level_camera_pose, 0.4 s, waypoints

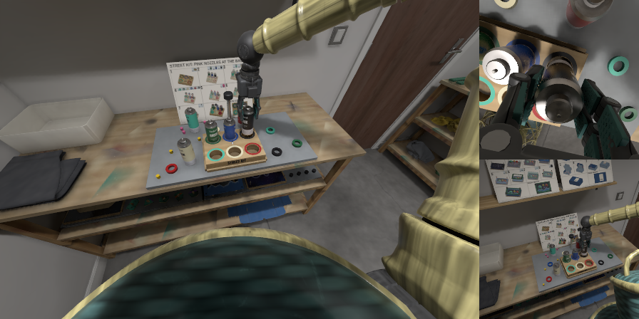R 35 384 579, 0 100 1, 98 0 22, 50. Camera 1377, 0 76 65, 100 0 0
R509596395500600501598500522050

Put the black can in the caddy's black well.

R509599395499600501598501522040
